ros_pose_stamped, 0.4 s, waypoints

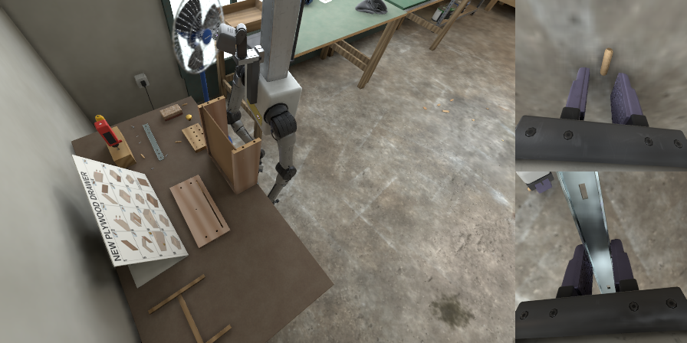R 111 93 219, 43 49 -76, 89 -36 27, 25. L 99 317 23, 0 0 -100, -2 100 0, 28. Base. Camera 503 888 1700, -25 -47 -85, -92 40 5
right_pose: {position: {x: 0.1108, y: 0.0931, z: 0.2187}, orientation: {x: -0.752, y: -0.561, z: -0.339, w: 0.075}}
right_gripper: {position: 0.0247}
left_pose: {position: {x: 0.0995, y: 0.3171, z: 0.0229}, orientation: {x: 0.009, y: -1.000, z: 0.001, w: 0.001}}
left_gripper: {position: 0.0283}
base: {forward: 0.0000, left: 0.0000, turn_left: 0.000}

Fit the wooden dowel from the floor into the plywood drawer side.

right_pose: {position: {x: 0.1102, y: 0.0933, z: 0.2195}, orientation: {x: -0.749, y: -0.564, z: -0.338, w: 0.076}}
right_gripper: {position: 0.0008}
left_pose: {position: {x: 0.0988, y: 0.3178, z: 0.0116}, orientation: {x: 0.004, y: -1.000, z: 0.006, w: 0.001}}
base: {forward: -0.0001, left: 0.0000, turn_left: 0.000}
